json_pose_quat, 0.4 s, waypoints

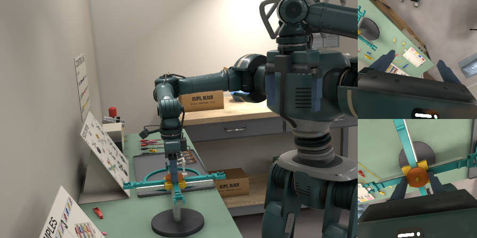R 487 -163 1011, 0 -1 -100, -59 -80 1, 54. L 433 238 1272, 0 0 -100, 0 100 0, 110. Base. Camera 1218 805 1476, -60 -76 -23, -77 63 -7
{"right": {"position": [0.487, -0.163, 1.011], "rotation": [0.005, 0.950, -0.313, 0.000], "gripper": 0.054}, "left": {"position": [0.433, 0.238, 1.272], "rotation": [0.000, -0.001, 1.000, 0.000], "gripper": 0.110}, "base": [0.000, 0.000, 0.000]}

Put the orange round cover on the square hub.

{"right": {"position": [0.487, -0.163, 1.008], "rotation": [0.005, 0.950, -0.313, 0.001], "gripper": 0.045}}
